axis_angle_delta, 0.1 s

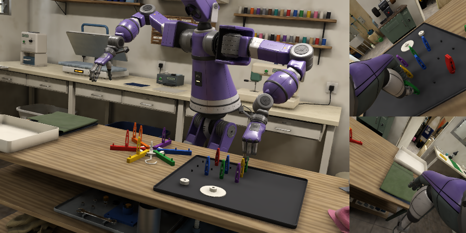R 371 -389 222, 0 0 -100, 95 30 0, 96, tips 15 -12 123, 21 106 124, 4 106 125, -13 107 122. L 253 532 59, 0 1 -100, -89 -46 0, 0, tips 15 -38 125, 16 -59 125, 6 -44 72, -10 -40 64. Base. Camera 1321 1367 489, -63 -75 -22, -78 62 9

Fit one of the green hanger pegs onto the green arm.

right position: 0.0 0.0 0.0; rotation: -0.92 -0.39 0.00 0.1
left position: 0.0 0.0 0.2; thumb: 0.4 -3.2 -1.7; index: 0.6 3.0 -1.6; middle: 0.0 0.0 -0.3; ring: 0.0 0.0 -0.3
